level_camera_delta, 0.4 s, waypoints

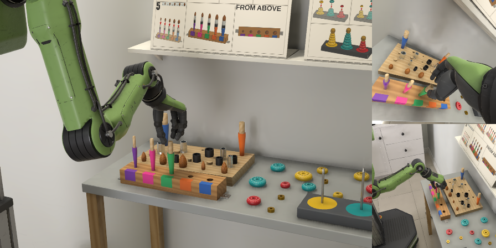R -62 559 1583, 1 100 2, 69 -2 73, 28, tips 15 25 124, 24 68 125, 6 68 125, -10 41 65. Base. Camera 707, -1 31 95, 100 3 0

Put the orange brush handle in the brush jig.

R536475534500507499503t500500500i500502500m500502500r500500501 B500500500
